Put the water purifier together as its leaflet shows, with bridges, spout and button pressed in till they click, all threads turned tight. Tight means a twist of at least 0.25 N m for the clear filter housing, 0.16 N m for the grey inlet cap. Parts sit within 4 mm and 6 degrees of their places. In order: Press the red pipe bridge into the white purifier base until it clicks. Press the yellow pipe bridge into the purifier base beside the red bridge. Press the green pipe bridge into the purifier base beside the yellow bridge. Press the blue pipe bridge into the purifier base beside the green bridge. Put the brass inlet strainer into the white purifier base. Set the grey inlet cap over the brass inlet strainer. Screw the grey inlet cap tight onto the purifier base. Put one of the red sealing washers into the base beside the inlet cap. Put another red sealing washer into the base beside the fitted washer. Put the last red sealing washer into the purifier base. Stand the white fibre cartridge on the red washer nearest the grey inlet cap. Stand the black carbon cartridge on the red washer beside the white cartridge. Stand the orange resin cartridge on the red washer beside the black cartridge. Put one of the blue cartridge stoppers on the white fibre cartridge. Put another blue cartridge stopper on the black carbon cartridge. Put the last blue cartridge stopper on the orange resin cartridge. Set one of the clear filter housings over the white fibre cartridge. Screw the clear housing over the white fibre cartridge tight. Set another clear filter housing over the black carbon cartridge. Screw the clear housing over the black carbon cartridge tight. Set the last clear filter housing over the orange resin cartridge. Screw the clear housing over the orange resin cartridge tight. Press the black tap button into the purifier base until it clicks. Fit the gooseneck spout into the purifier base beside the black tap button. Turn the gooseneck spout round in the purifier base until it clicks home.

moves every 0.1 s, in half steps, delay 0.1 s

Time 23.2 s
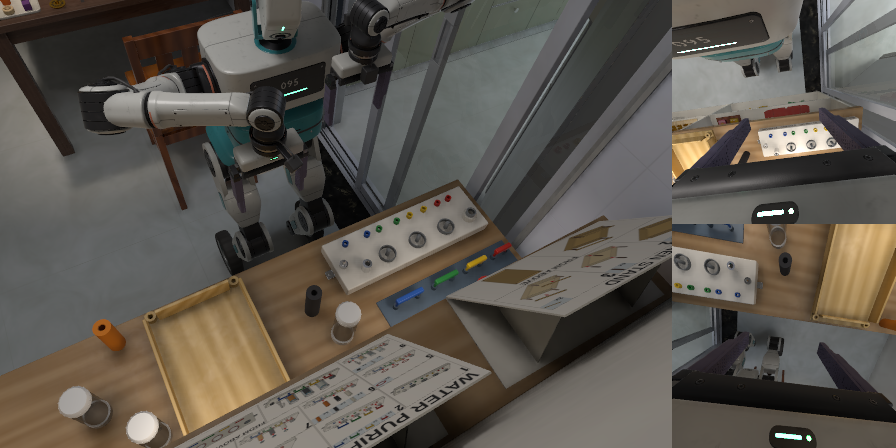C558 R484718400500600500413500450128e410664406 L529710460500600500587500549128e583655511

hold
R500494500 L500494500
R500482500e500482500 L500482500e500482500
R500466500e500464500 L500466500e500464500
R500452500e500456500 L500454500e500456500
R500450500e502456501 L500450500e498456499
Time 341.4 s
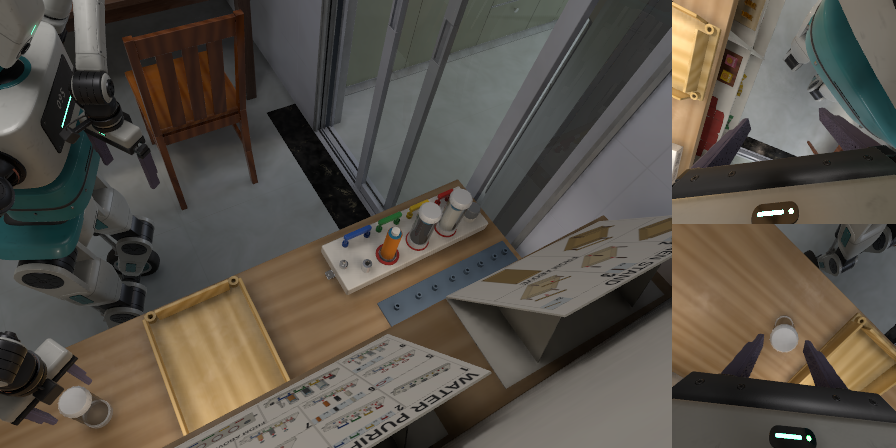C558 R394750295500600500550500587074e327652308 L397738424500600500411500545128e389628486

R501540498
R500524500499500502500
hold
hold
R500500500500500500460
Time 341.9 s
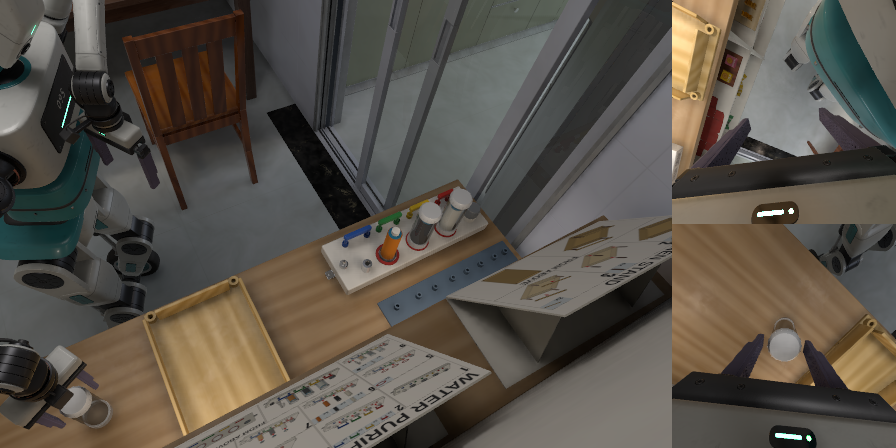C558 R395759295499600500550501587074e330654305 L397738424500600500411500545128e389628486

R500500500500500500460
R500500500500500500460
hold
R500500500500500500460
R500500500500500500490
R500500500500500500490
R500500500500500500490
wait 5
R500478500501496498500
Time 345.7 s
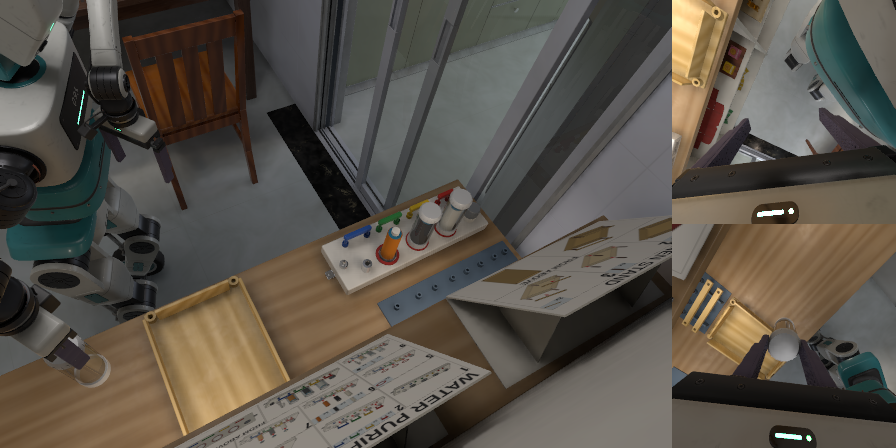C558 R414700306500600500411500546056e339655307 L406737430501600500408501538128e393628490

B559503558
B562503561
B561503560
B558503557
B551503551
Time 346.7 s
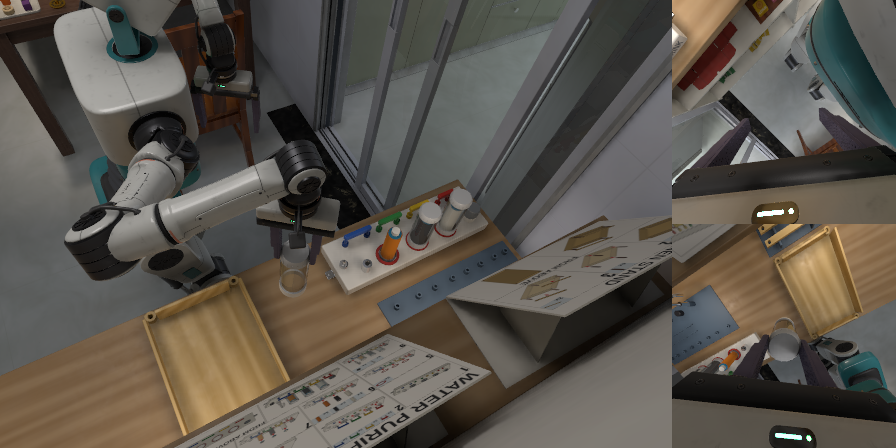C558 R500700354499600499401499513056e432655331 L450738467500600500400500505128e418628521

B521500507
B536501512
B549501516
B557501519
B561501521
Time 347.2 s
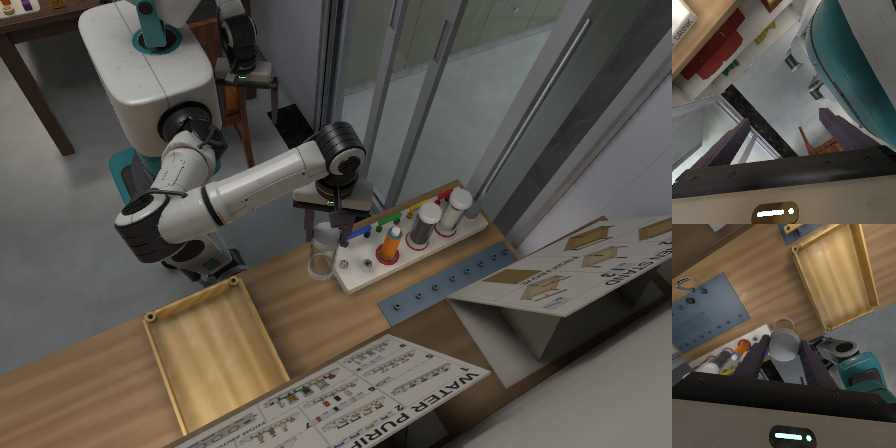C558 R517700367500600500400500509056e447655339 L464738478500600500400500501128e427628529

B562501521
R502500501 B560501520
B555501519
B548501516
R497498497 B538500513
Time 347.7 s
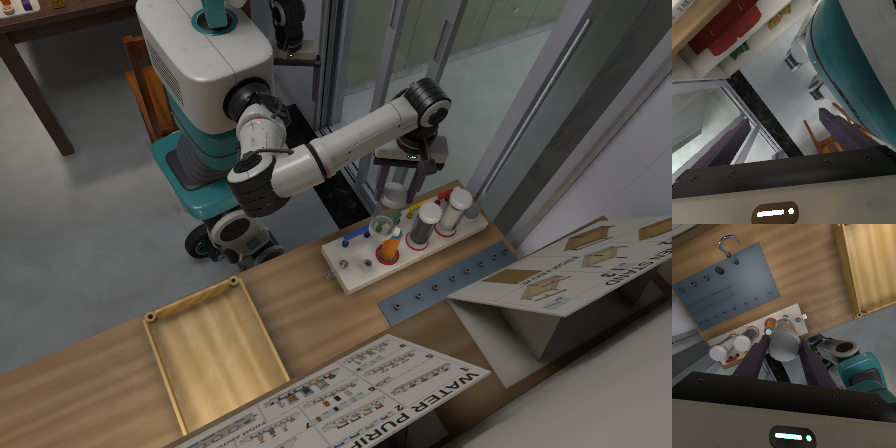C558 R551700394499600500400499501056e484655361 L489738501500600500400500493128e449628549

B525500509
B512500504
hold
hold
hold
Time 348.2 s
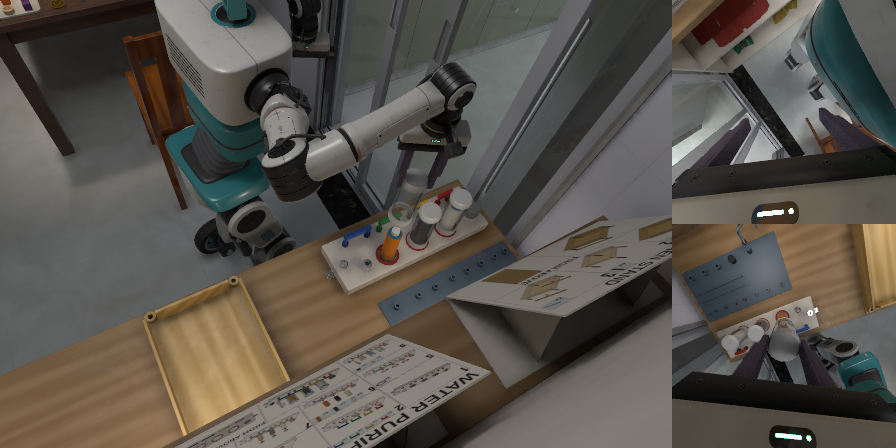C558 R560700401499600500400499499056e497655370 L496738507500600500400500491128e457628556

hold
hold
hold
R500508500500492500500
R502516501500482500500
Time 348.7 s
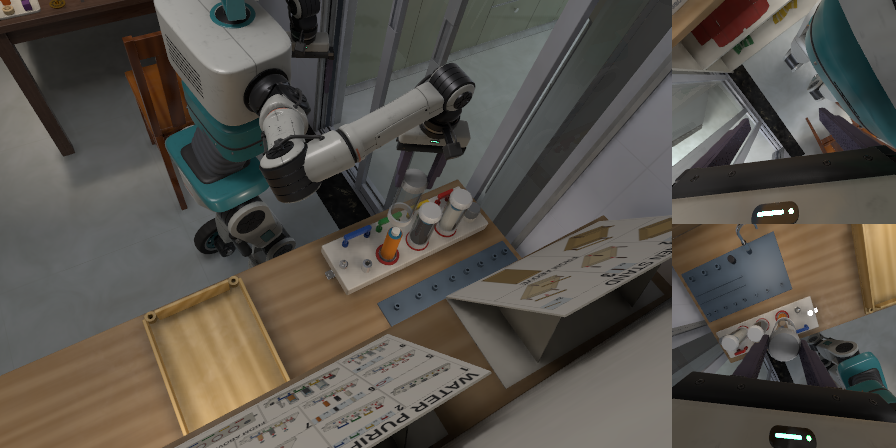C558 R560700401500600500400500499056e496655370 L496738507500600500400500491128e456628556

R503524503500474500500
R503528503501470498500
R503530503501468498500e495508496
R503528503500468500500e492496501
R502528501498468499500e496502499
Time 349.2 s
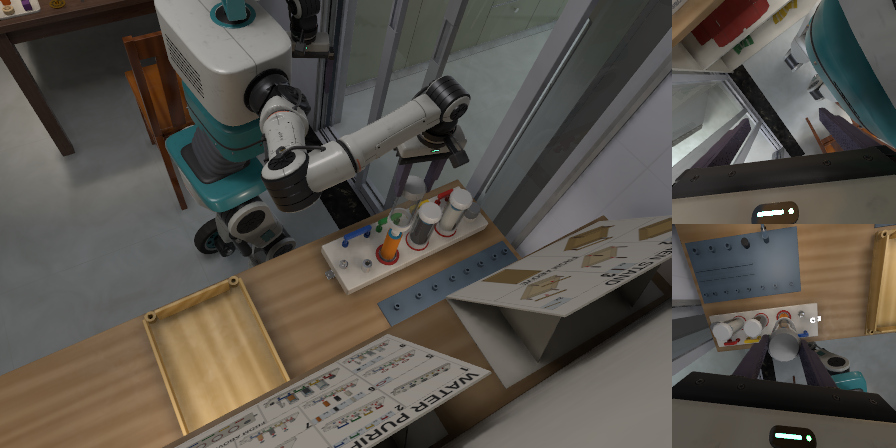C558 R561707402500600500404500472056e497659368 L496738507500600500400500491128e456628556

R502528501500470497500e498516493
R503524500501476498500e500514494
R502516501500482500500
R502508501500490500500
hold
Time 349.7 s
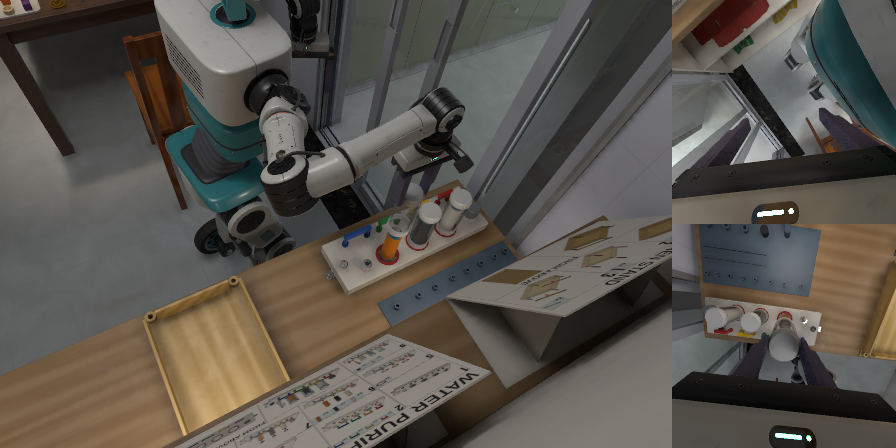C558 R561713402501600500413501451056e496661367 L496738507500600500400500491128e456628556

hold
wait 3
R498498499
hold
hold
hold
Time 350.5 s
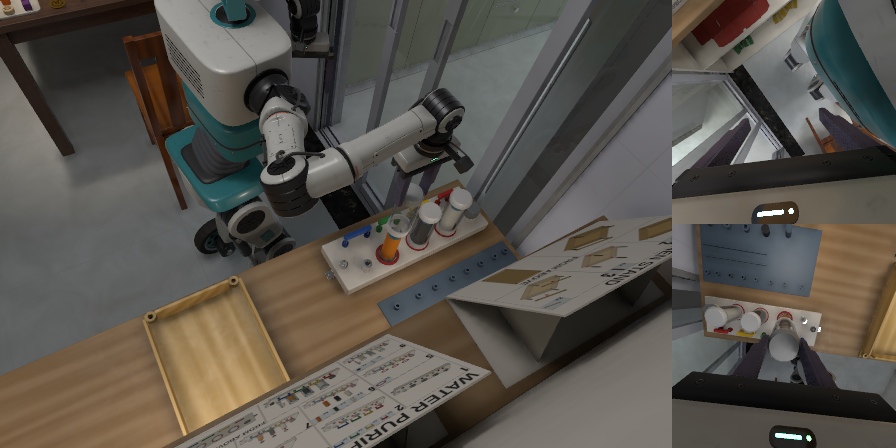C558 R561713402501600500413501451056e496661367 L496738507500600500400500491128e456628556

R499520502
R499540502
R500554500499500502500
R500560500
R500564500
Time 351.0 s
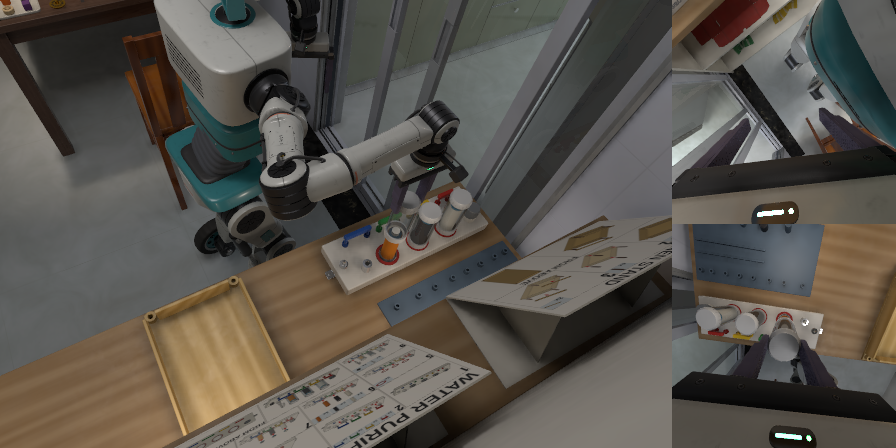C558 R561723402500600500413500451056e495663366 L496738507500600500400500491128e456628556

R498564499
R498562499
R500560500
R499552502
R500542500
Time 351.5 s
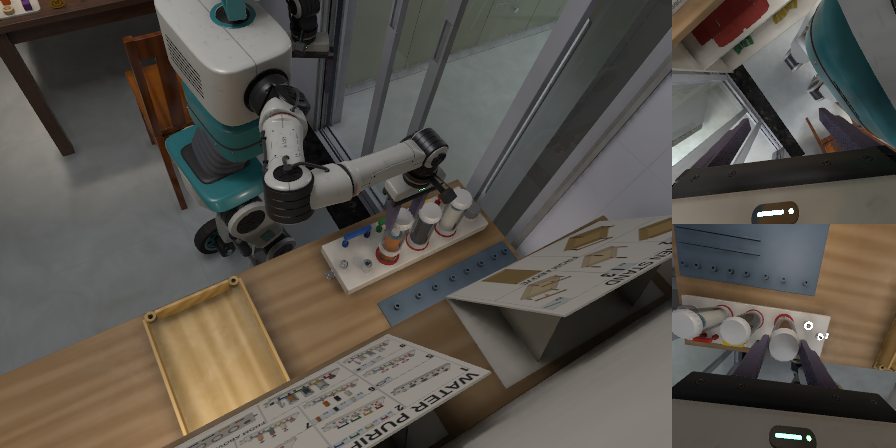C558 R561740402501600500413500451056e496665365 L496738507500600500400500491128e456628556

R500534500
R500528500
R500516500
hold
hold
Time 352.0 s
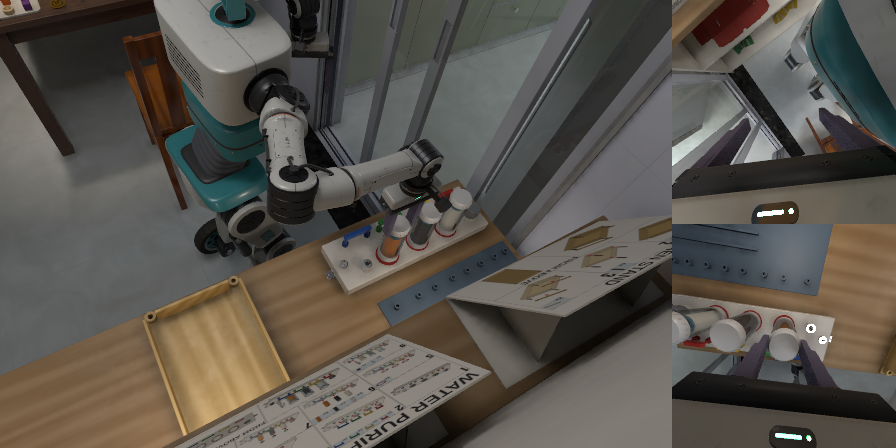C558 R561747402501600500413500451056e497665365 L496738507500600500400500491128e456628556

R500504500500532500500
R500504500500566500500
R500504500500588500500e500492503
R500504500500600500500
R500504500500606500500
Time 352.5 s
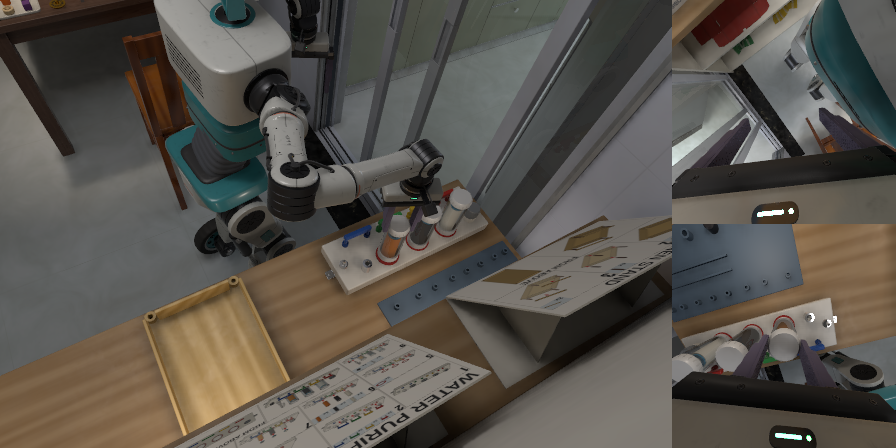C558 R561747402500600500400500499056e497664366 L496738507500600500400500491128e456628556

R500504500498608499500
R500504500498608499500e503480508
R500504500500608500500
R500504500500608500500
R500504500499608502500e505480510
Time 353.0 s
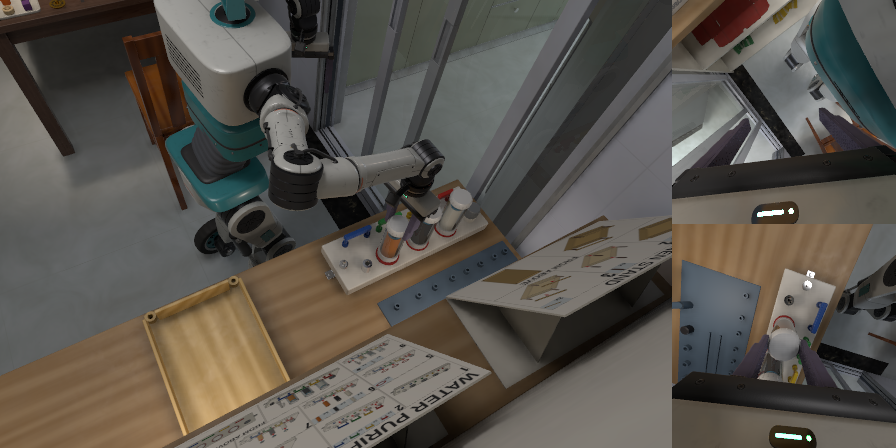C558 R561747402500600500446500584056e498659368 L496738507500600500400500491128e456628556

R500504500499608502500
R500504500499610502500
R500504500499610502500
R500504500499608502500e507476514
R500504500499608502500
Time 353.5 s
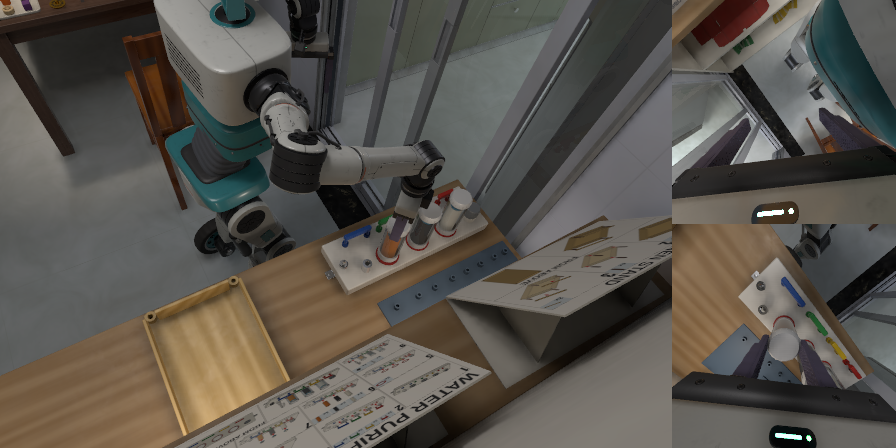C558 R561747402500600500543500590056e499652372 L496738507500600500400500491128e456628556

R500504500499608502500
R500504500499608502500
R500504500499608502500
R500504500500608503500e510472525
R500504500500608503500e507484514
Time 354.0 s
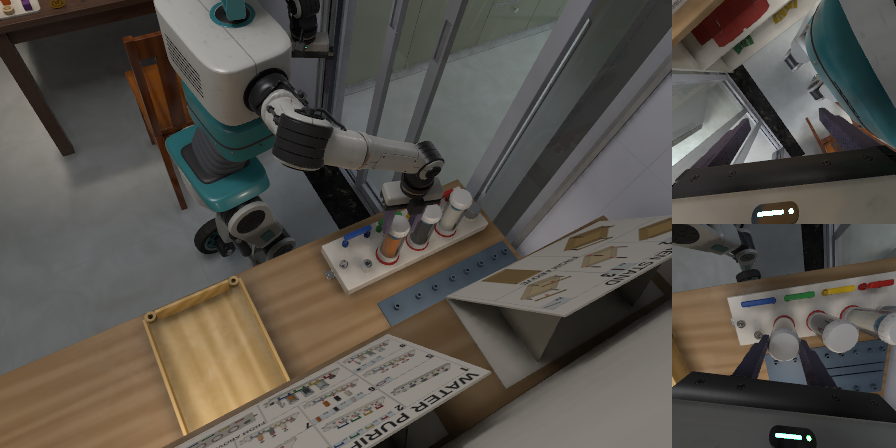C558 R561747402500600500599500513056e500644377 L496738507500600500400500491128e456628556

R500504500502608501500e505490510
R500504500502606501500
R500504500502596501500e512476523
R500504500502578501500
R500504500502546501500
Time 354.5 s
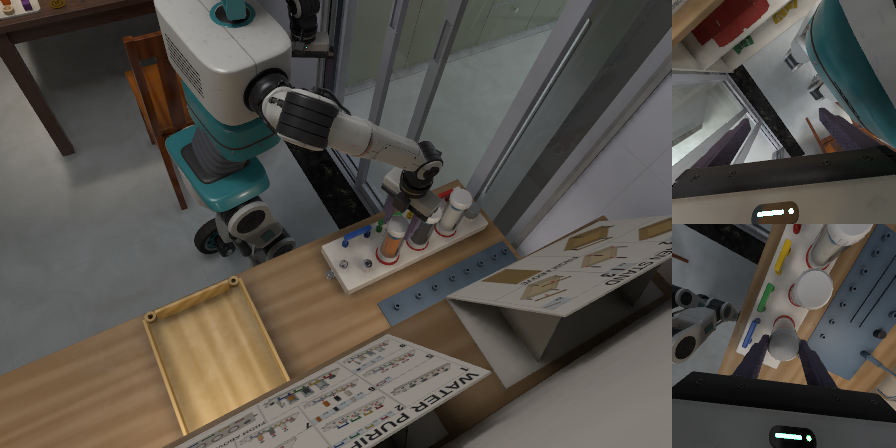C558 R561747402500600500569500427056e502638382 L496737507500600500400500491128e456628556

hold
R500504500502504501500
hold
R501500498500500500500
hold
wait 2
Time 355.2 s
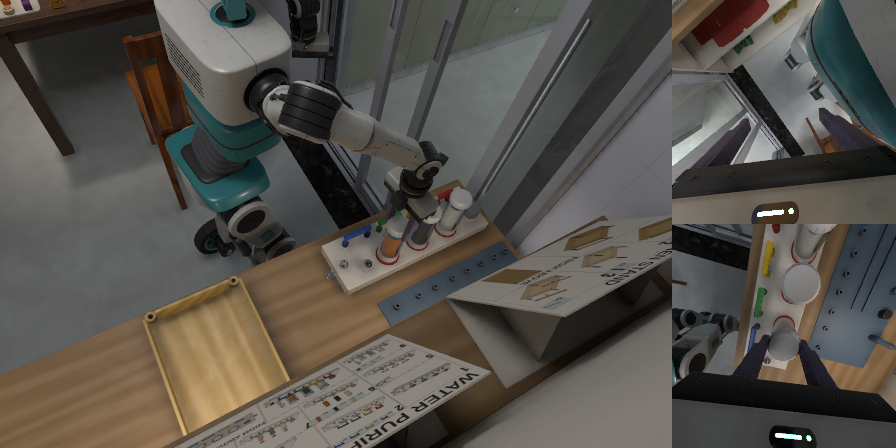C558 R561747402501600500559500419056e502636385 L496738507500600500400500491128e457628556

R500500500
hold
hold
hold
R500500500500500500512
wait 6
R500502500502482501500
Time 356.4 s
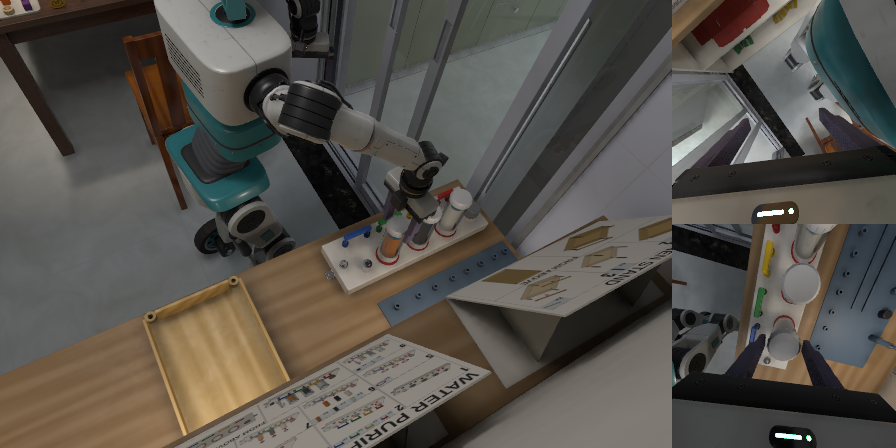C558 R561747402501600500559500419068e502636385 L496738507500600500400500491128e456628556

R500504500502452501500
R498504499500426500500
R498502499500408497500
R499500502501400498500e488536468
R500498500500396500500
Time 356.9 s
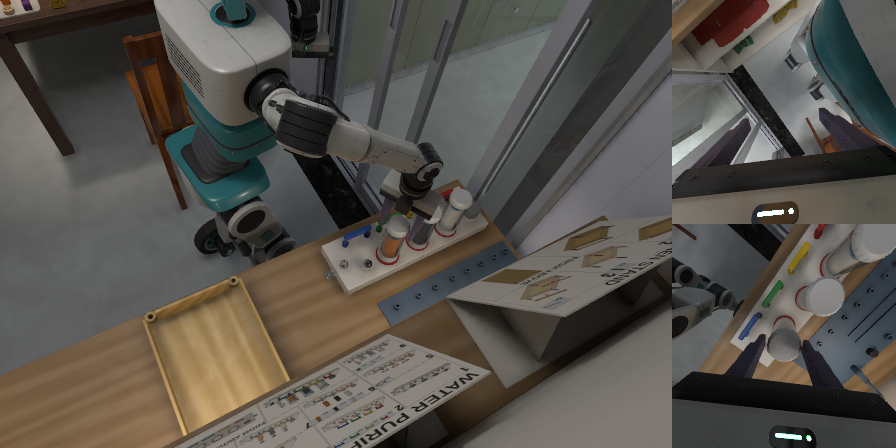C558 R561748402500600501591500458068e501641380 L496738507500600500400500491128e456628556

R501500498498396499500
R500500500498398499500
R499500502500398500500e495534478
R500500500500398500500
R501500498500396500500
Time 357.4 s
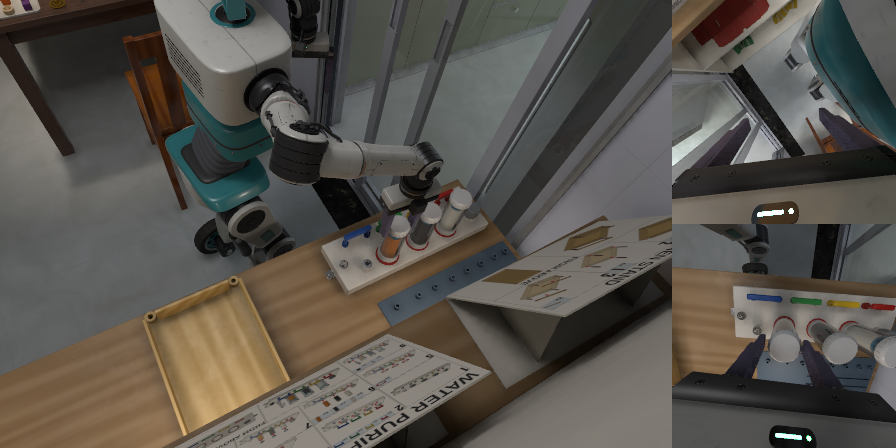C558 R561748402500600501586500551068e499650373 L496738507500600500400500491128e456628556

R500500500500396500500
R500500500501398498500
R499500502501398498500
R500500500500398500500e499528486
R500500500500396500500
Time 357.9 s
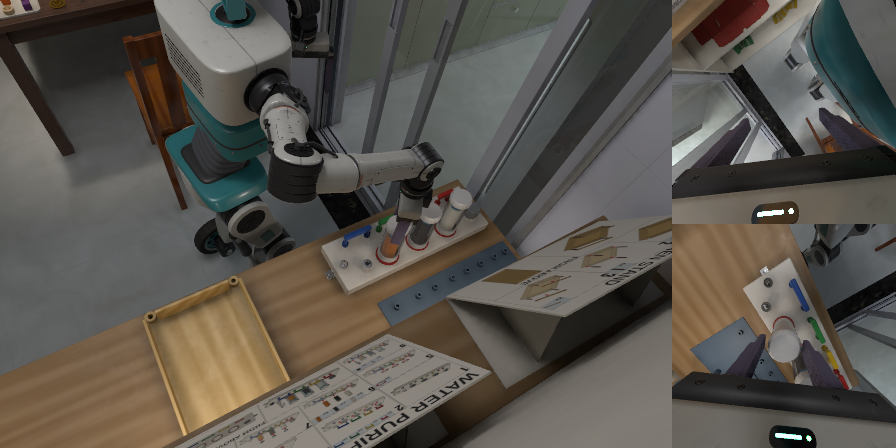C558 R561748402500600501506499600068e497656369 L496738507500600500400500491128e456628556

R502500501500396500500
R500498500500398500500
R500498500500398500500
R500500500501398498500e497522492
R500500500500396500500
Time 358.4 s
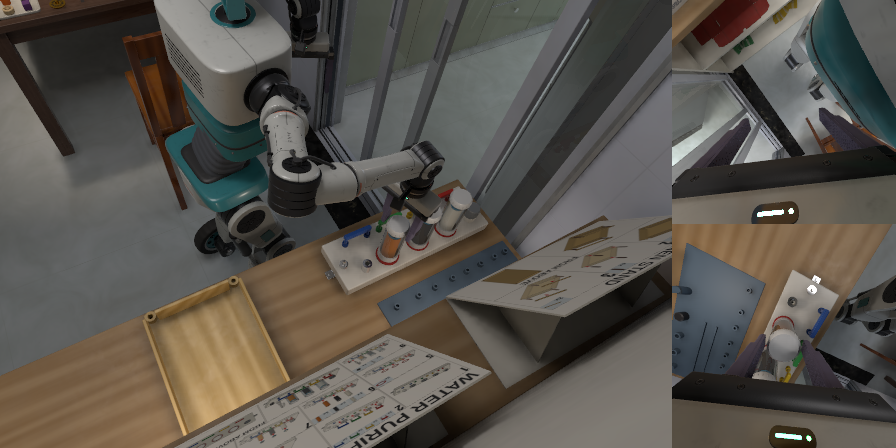C558 R561747402499600500421499561068e498662367 L496738507500600500400500491128e456628556

R500500500500396500500
R500500500500398500500
R500500500500398500500
R500500500500404500500e500518494
R500500500500418500500
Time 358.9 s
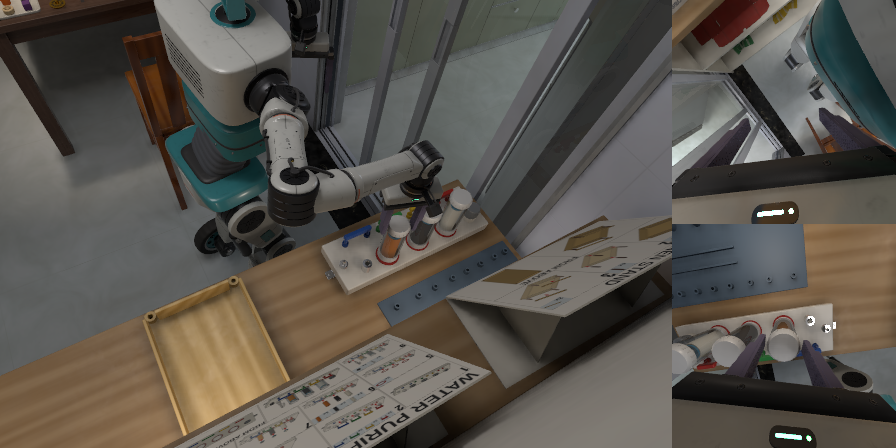C558 R561747402500600500405500469068e497666365 L496738507500600500400500491128e456628556

R500500500500446500500
R500500500500476500500
hold
R500500500500500500484
hold
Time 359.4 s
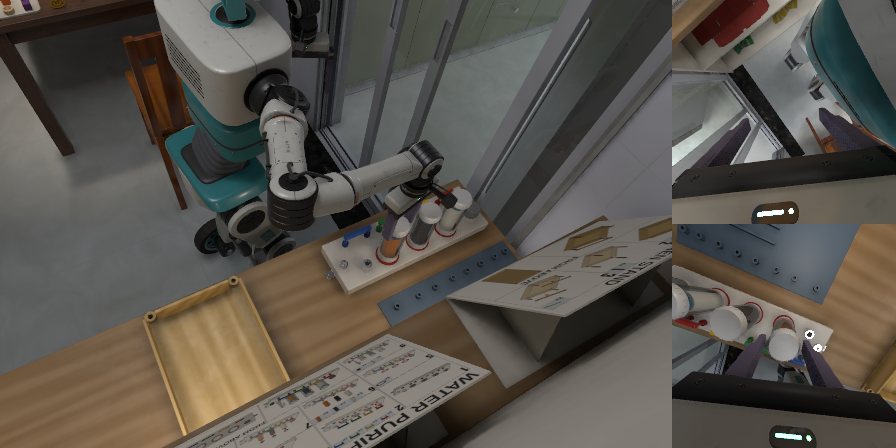C558 R561747402500600500427500432068e497669364 L496738507500600500400500491128e456628556

hold
hold
hold
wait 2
R500500500500520500493
R500500500500548500504
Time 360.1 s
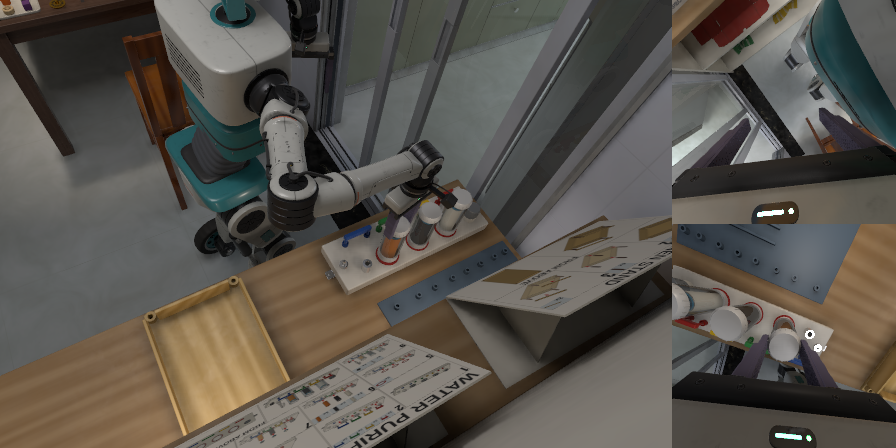C558 R561747402500600500427500432057e497669364 L496738507500600500400500491128e456628556

R498500499500574500500e500492503
R498500499499592502500
R498500499499602502500
R498500499499604502500
R498500499499602502500e502488504
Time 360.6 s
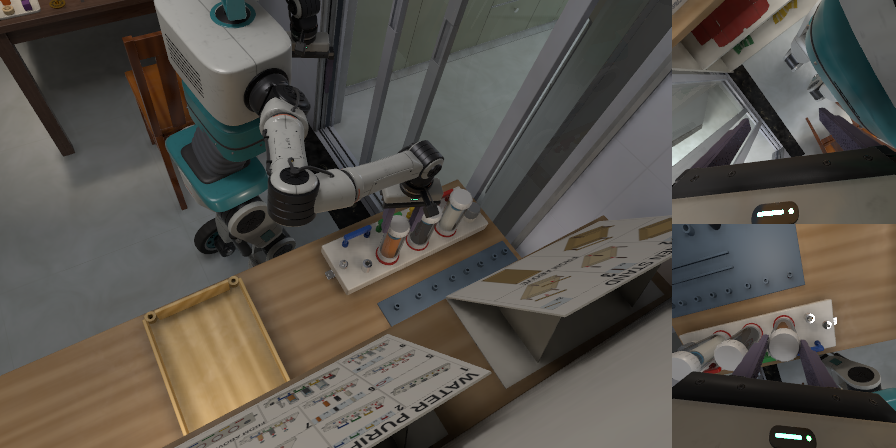C558 R561747402500600500400500496057e497666365 L496738507500600500400500491128e456628556

R498500499499602502500
R498500499499604502500
R498500499500604500500
R498500499500604500500e502484507
R498500499500602500500
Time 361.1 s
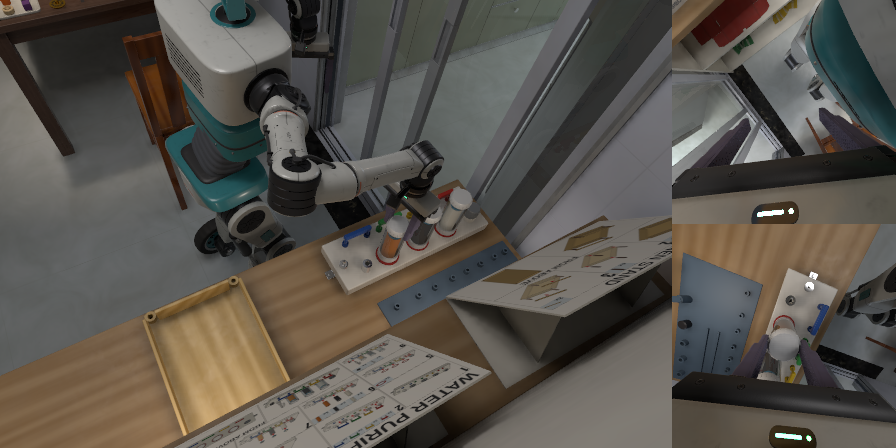C558 R561747402500600500441500581057e497661367 L496738507500600500400500491128e456628556

R497500500500602500500
R497500500500604500500
R497500500502604501500
R497500500502604501500e504480511
R497500500502604501500
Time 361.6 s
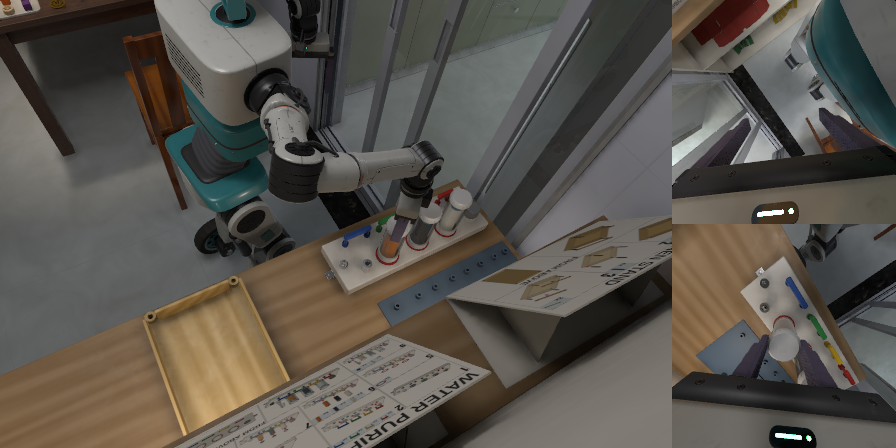C558 R561748402500600500533500594057e498655370 L496738507500600500400500491128e457628556

R497500500500602500500
R499500502500602500500
R499500502500604500500e504476517
R499500502500604500500
R499500502500602500500
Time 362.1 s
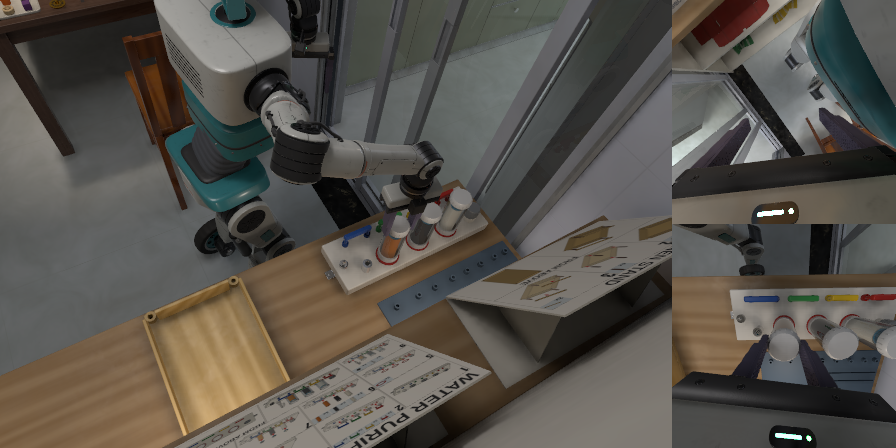C558 R561748402500600500597500525057e499648374 L496738507500600500400500491128e457628556

R499500502500602500500
R500500500500604500500
R500500500500596500500
R500500500500582500500e507478522
R500500500500554500500
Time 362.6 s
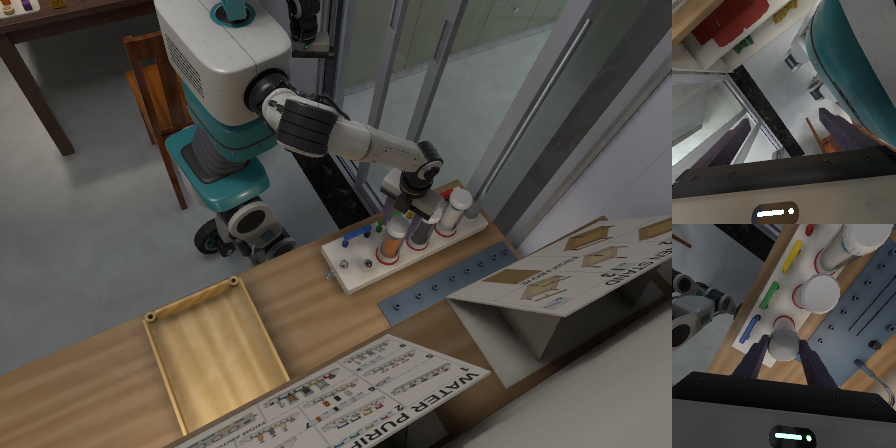C558 R561748402500600500577500436057e502639382 L496738507500600500400500491128e456628556

R500500500500524500500
hold
hold
R500500500500500500511
hold
hold
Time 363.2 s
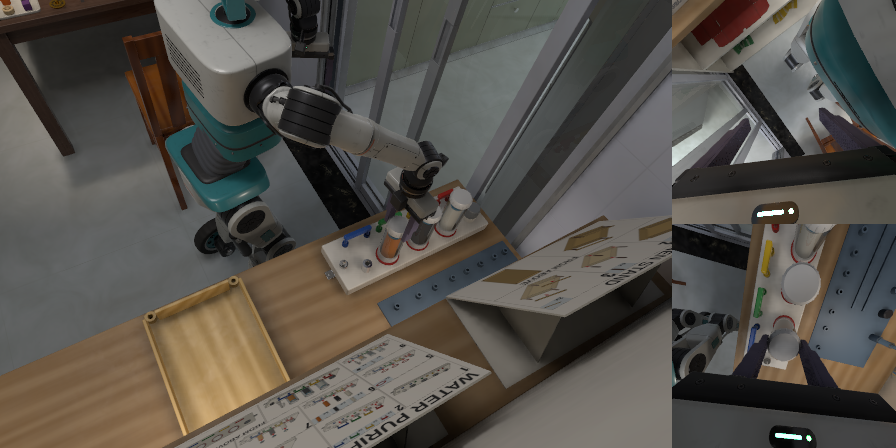C558 R561748402500600500558500419057e502637383 L496738507500600500400500491128e456628556

hold
R500500500500492500500
R500500500500466500500
R500500500500438500500
R500500500500416500500
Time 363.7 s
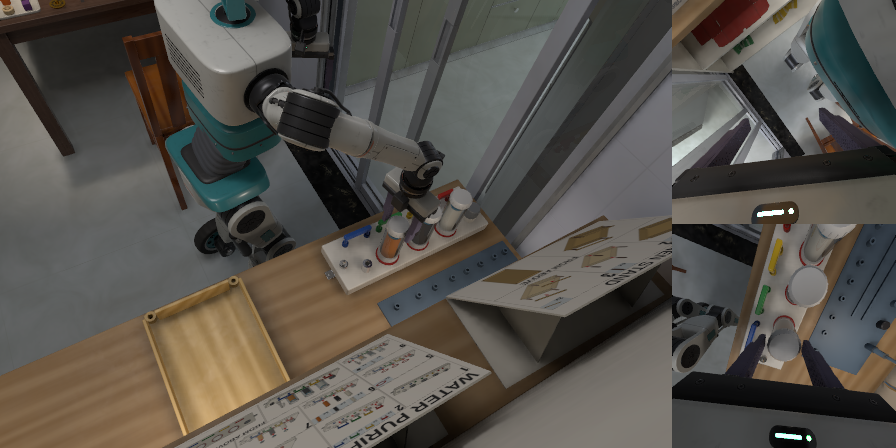C558 R561748402500600500571500430068e502638383 L496738507500600500400500491128e456628556

R500500500500402500500
R500500500500398500500e490536468
R500500500500398500500
R500500500500398500500
R500500500500398500500
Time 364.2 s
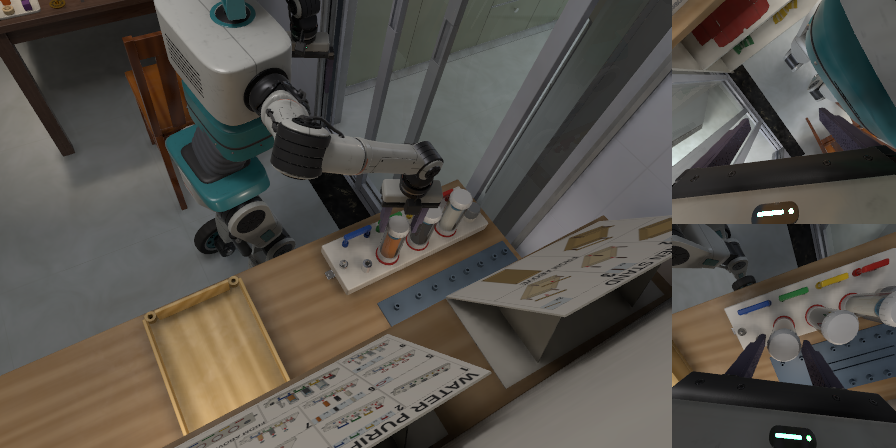C558 R561748402500600500599500515068e499646375 L496738507500600500400500491128e457628556

R500500500500398500500
R500500500500396500500e494532482
R500500500500396500500
R500500500500398500500
R498500499500398500500
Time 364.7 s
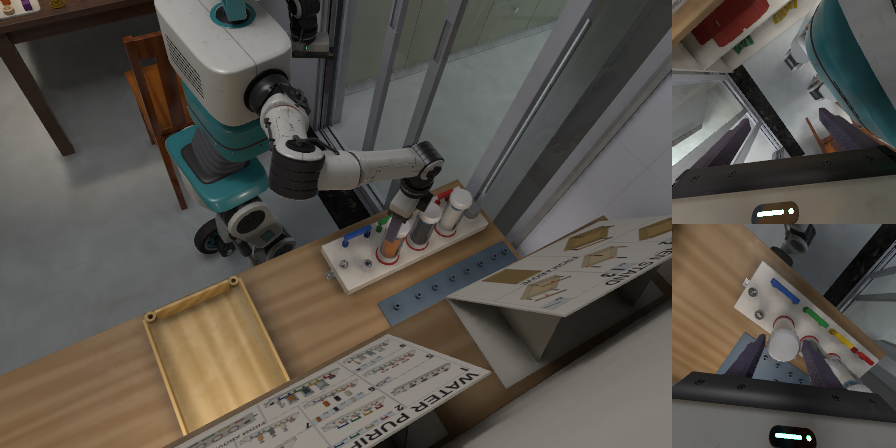C558 R561748402500600500543500590068e498654370 L496738507500600500400500491128e456628556

R498500499500398500500
R500500500500396500500
R502500501500396500500e500526487
R500500500500398500500
R500502500500398500500
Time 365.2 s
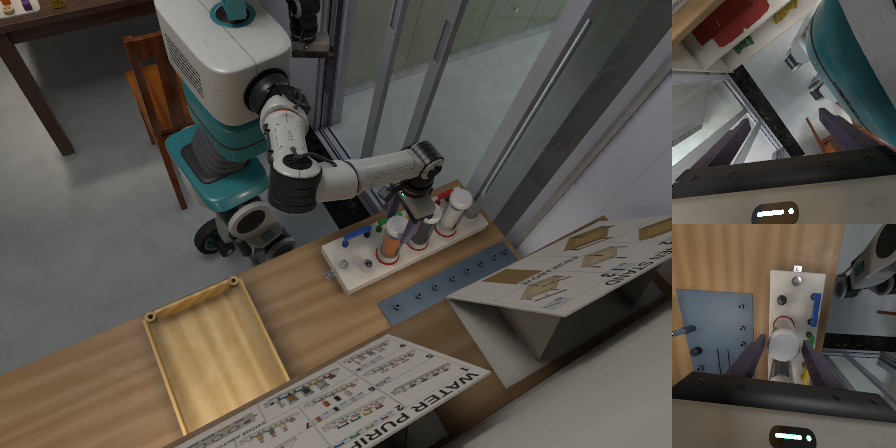C558 R561748402500600500450500586068e498660367 L496737507500600500400500491128e456628556

R500500500500398500500
R499500502500398500500
R500500500500396500500e499524492
R500500500500396500500
R500500500500398500500
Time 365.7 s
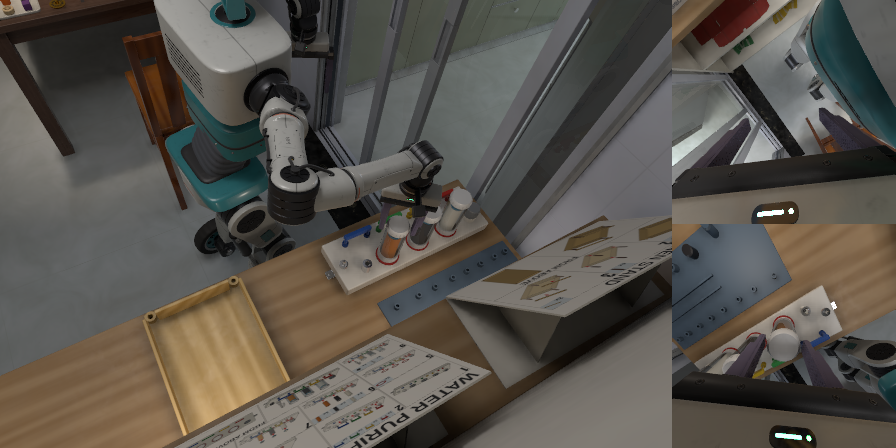C558 R561748402500600500400500507068e497665365 L496738507500600500400500491128e457628556

R500500500500400500500
R500500500499412502500
R500500500499430502500
R500500500500460500500
hold
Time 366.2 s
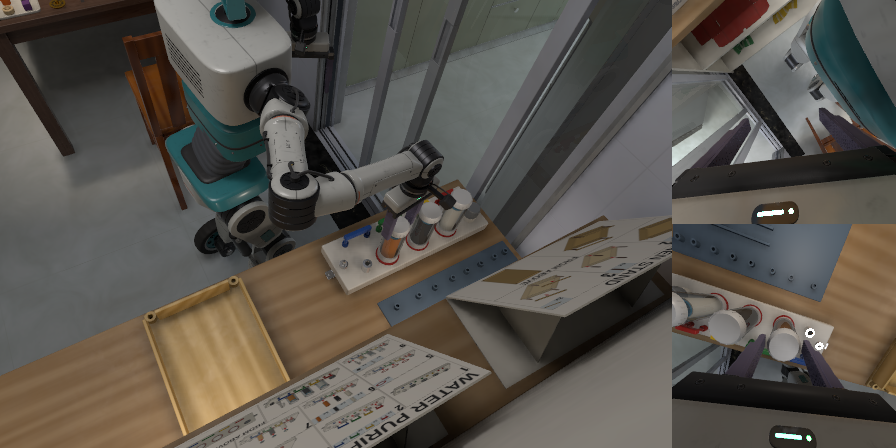C558 R561748402500600499425500434068e497668364 L496738507500600500400500491128e457628556

hold
R500500500500500500484
hold
hold
hold
hold
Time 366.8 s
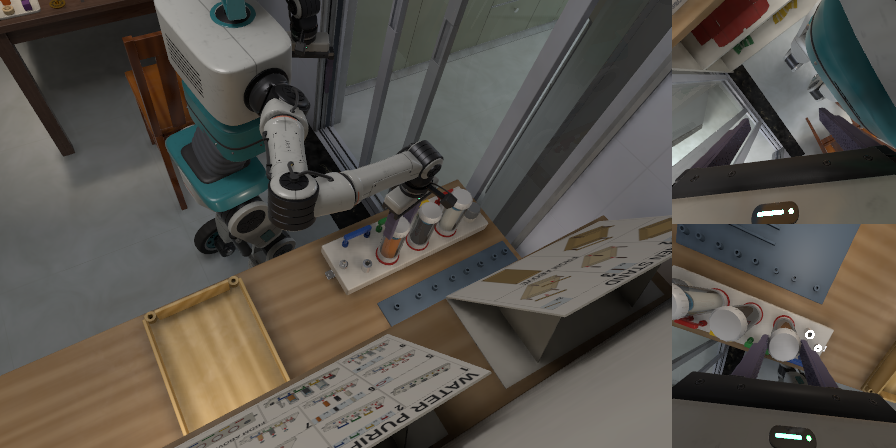C558 R561748402500600500426500432057e497668364 L496738507500600500400500491128e457628556

hold
R500500500500508500493
R500500500500534500504e500502500
R500500500500562500500
R498500499500584500500
R498500499500598500500
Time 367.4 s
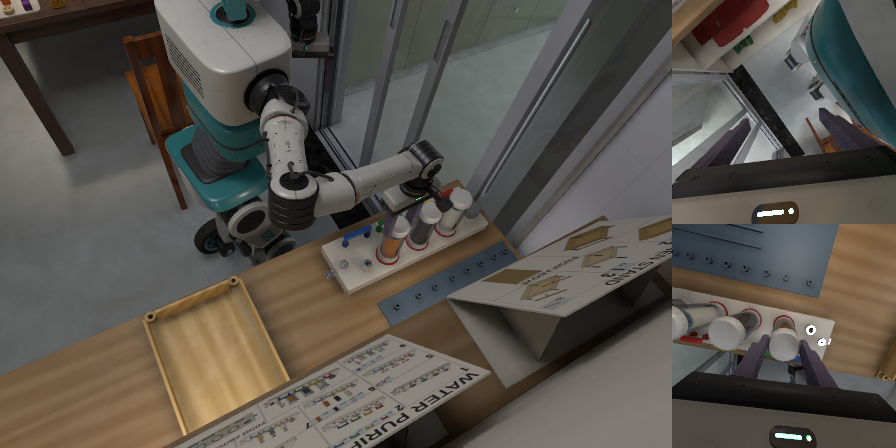C558 R561748402500600500412500453057e497668365 L496738507500600500400500491128e456628556

R498500499500602500500e500490503
R498500499500602500500
R498500499500604500500
R498500499500604500500
R498500499500604500500
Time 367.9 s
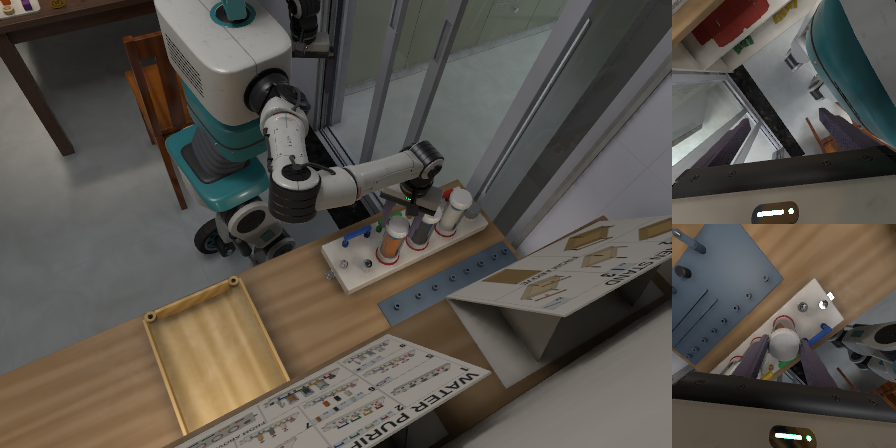C558 R561748402500600500410500544057e498664366 L496738507500600500400500491128e457628556

R498500499500604500500e499482507
R498500499500602500500
R498500499500602500500
R497500500500604500500e501482508
R497500500500604500500
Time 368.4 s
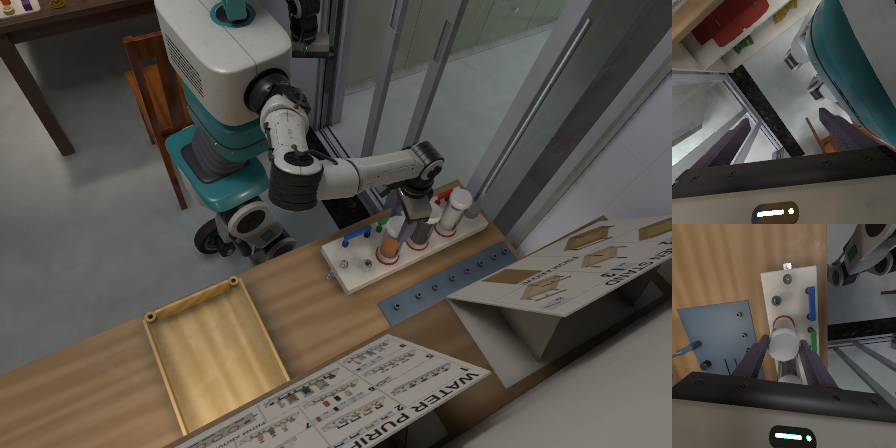C558 R561748402500600500485500599057e498658368 L496738507500600500400500491128e457628556

R497500500500602500500
R497500500500602500500
R497500500500604500500e502478513
R497500500500604500500
R497500500500602500500
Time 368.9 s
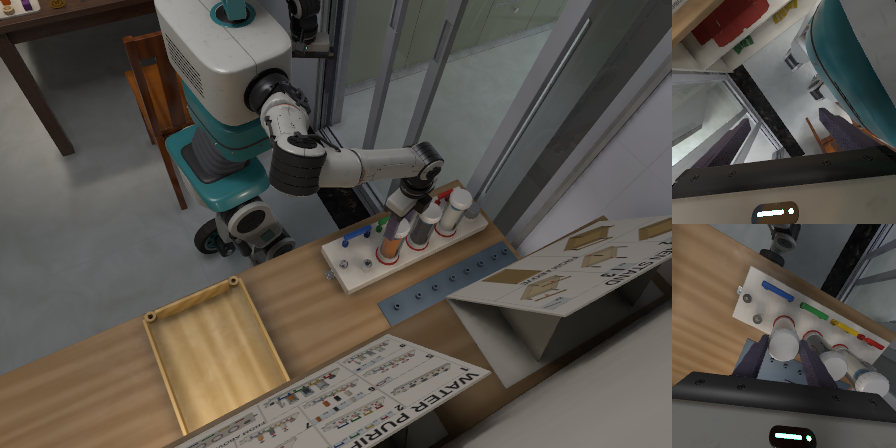C558 R561748402500600500574500567057e498652371 L496738507500600500400500491128e457628556

R499500502500602500500
R499500502500604500500
R499500502500604500500e507472522
R499500502500602500500
R499500502500600500500
